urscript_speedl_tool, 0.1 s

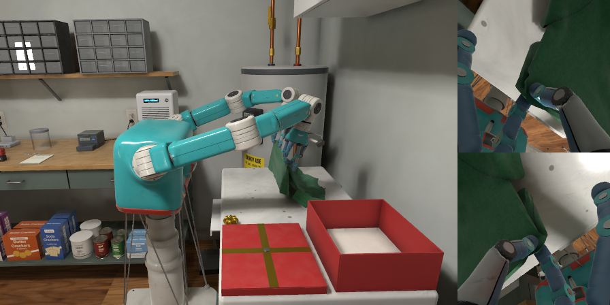R 219 362 1064, -28 96 0, -96 -28 -1, 0, tips 0 -3 124, 75 0 122, 0 8 124, -76 0 122. L 214 359 1346, -27 96 -1, 96 27 2, 0, tips 0 3 123, 75 0 122, 0 -10 124, -75 0 122. Base. Camera 529, 0 29 96, 100 2 0

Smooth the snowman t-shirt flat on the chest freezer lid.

speedl(in_tool([-0.001, 0.013, 0.024, -0.22, 0.04, 0.02]), a=5) # right
rq_move(255) # right
set_thumb([0.000, 0.000, 0.000]) # right
set_index([0.000, 0.000, 0.000]) # right
set_middle([0.000, 0.000, 0.000]) # right
set_ring([0.000, 0.000, 0.000]) # right
speedl(in_tool([-0.001, -0.016, 0.019, 0.20, -0.01, 0.02]), a=5) # left
rq_move(255) # left
set_thumb([0.000, 0.000, 0.000]) # left
set_index([0.000, 0.000, 0.000]) # left
set_middle([0.000, 0.000, 0.000]) # left
set_ring([0.000, 0.000, 0.000]) # left
set_base([0.000, 0.000, 0.00])
